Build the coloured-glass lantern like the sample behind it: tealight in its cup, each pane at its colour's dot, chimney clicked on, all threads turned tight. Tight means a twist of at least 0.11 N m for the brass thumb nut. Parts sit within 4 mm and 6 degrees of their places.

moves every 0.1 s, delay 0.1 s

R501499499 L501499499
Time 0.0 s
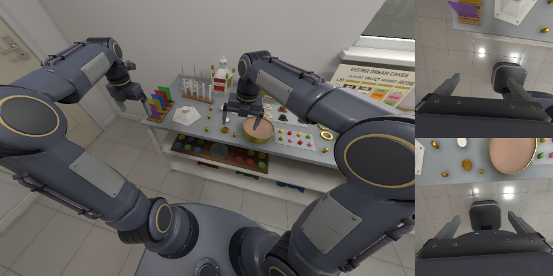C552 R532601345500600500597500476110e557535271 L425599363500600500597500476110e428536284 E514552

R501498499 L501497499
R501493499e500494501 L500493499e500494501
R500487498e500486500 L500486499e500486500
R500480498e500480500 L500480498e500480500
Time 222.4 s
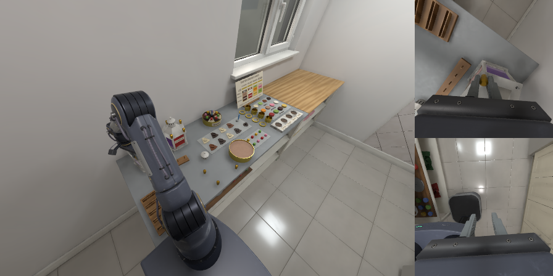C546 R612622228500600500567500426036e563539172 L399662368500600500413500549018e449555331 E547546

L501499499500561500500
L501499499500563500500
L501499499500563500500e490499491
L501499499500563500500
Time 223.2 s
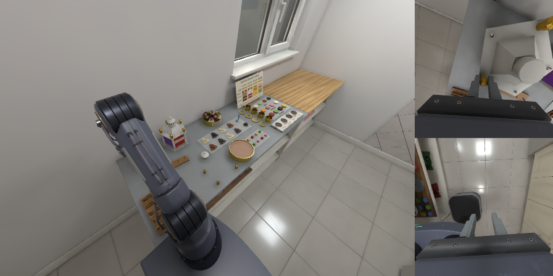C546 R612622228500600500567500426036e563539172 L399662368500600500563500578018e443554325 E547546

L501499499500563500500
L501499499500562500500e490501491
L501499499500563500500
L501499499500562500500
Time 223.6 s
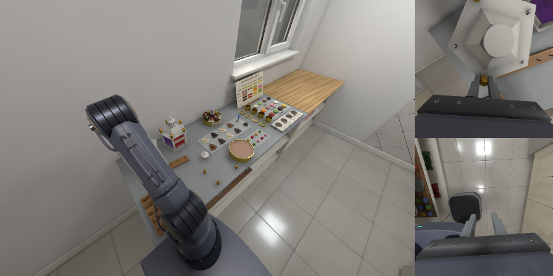C546 R612622228500600500567500426036e563539172 L399662368500600500600500501018e440554322 E547546

L501499499500562500500
L501499499500561500500
L501499499500562500500
L501499499500562500500e489502491
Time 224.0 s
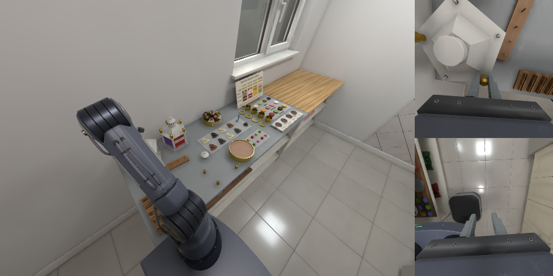C546 R612622228500600500567500426036e563539172 L399662368500600500565500424018e436554319 E547546

L501500499500563500500
L501500499500563500500
L501500499500562500500
L501500499500553500500
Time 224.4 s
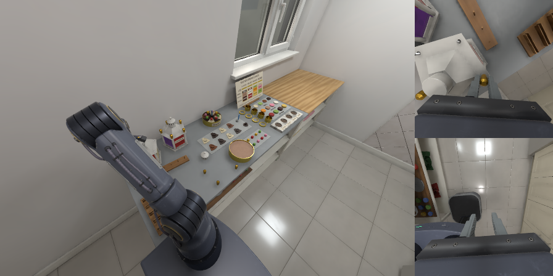C546 R612623228500600500567500426036e563539172 L399662368500600500482500402018e432556315 E547546

L501499499500540500510
L501499499500524500509
hold
hold
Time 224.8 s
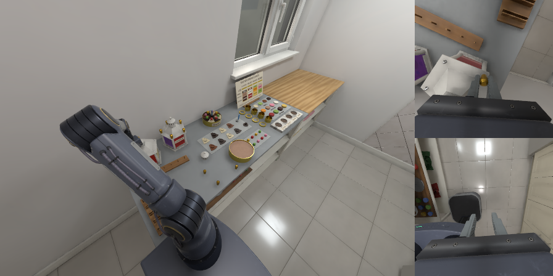C546 R612623228500600500567500426036e563539172 L400662368500600500438500422018e430556313 E547546

L500499500
hold
hold
hold
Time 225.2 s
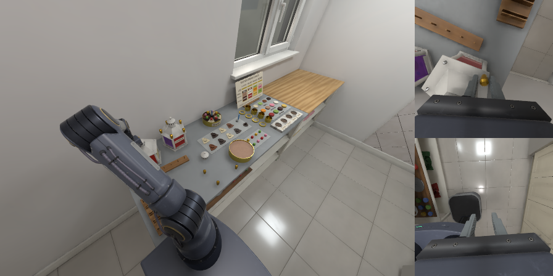C546 R612623228500600500567500426036e563539172 L399662368500600500438500422027e430557313 E547546

L500500499500485500500
L500500499500469500500
L501499499500453500500
L501498500500444500500
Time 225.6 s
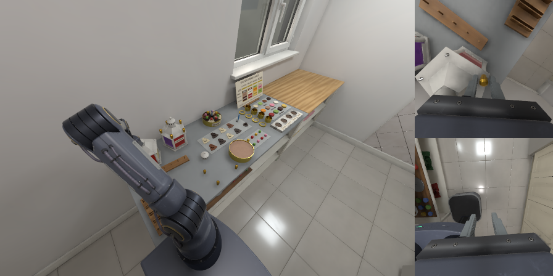C546 R612623228500600500567500426036e563539172 L399662368500600500462500408027e431556314 E547546

L501499499500438500500e508498506
L500500499500438500500
L500499499500439500500
L500498500500438500500
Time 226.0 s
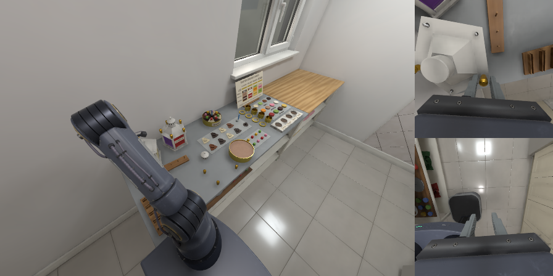C546 R612622228500600500567500426036e563539172 L399662368501600500545500411027e434555317 E547546

L501499500500438500500
L501500499500439500500
L500500499500438500500
L500499499500438500500
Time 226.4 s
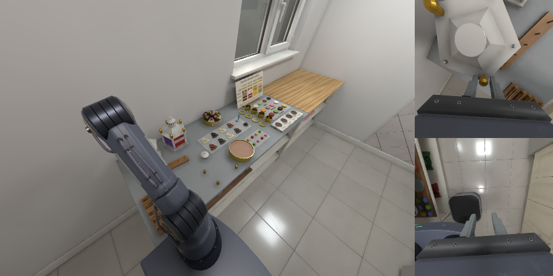C546 R612622228500600500567500426036e563539172 L400662368500600500597500477027e438554320 E547546

L500499500500437500500e505500506
L501499499500438500500
L500499499500438500500
L500499499500438500500
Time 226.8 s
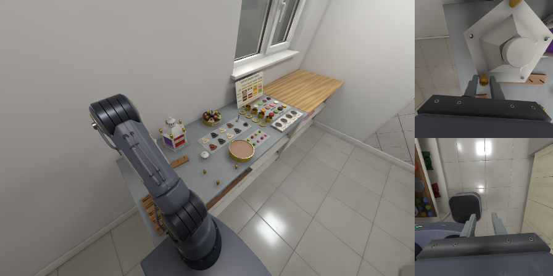C546 R612622228500600500567500426036e563539172 L399662368500600500579500561027e441554323 E547546

L500499500500438500500
L501500499500438500500
L501500499500438500500
L500500499500438500500
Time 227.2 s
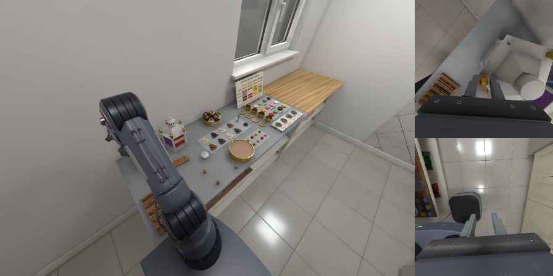C546 R612622228500600500567500426036e563539172 L400662368500600500505500600027e444554326 E547546

L500499500500438500500e505501506
L500499499500437500500
L500499499500437500500
L501500499500439500488
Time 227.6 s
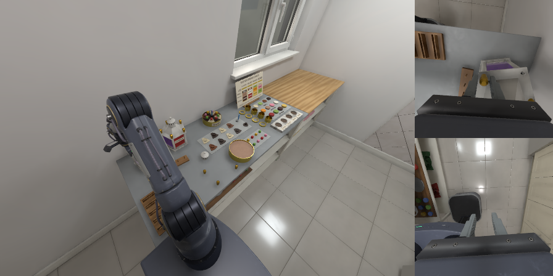C546 R612623228500600500567500426036e563539172 L399662368500600500426500567027e447555329 E547546

L501499499500448500500
L500499499500461500500
L500499499500491500500
L500499499500520500500
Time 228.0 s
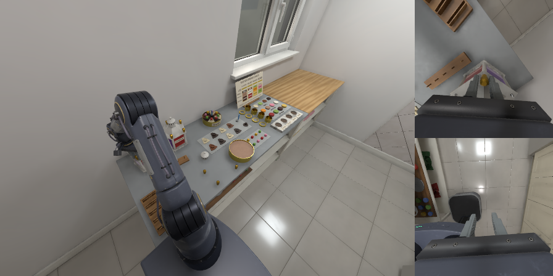C546 R612623228500600500567500426036e563539172 L399662368500600500400500509019e450556332 E547546

L501500499500544500500
L501500499500557500500
L501500499500562500500e490498489
L501500499500562500500
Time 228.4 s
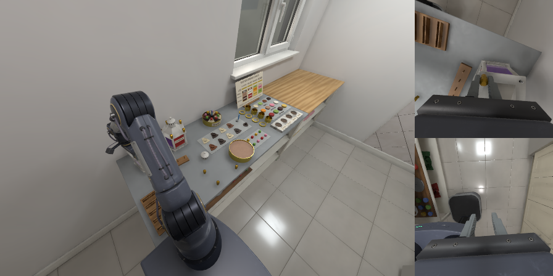C546 R612623228500600500567500426036e563539172 L399662368500600500425500566018e448555331 E547546

L500500499500562499500
L500500499500562499500
L500500499500561500500
L500500499500561500500
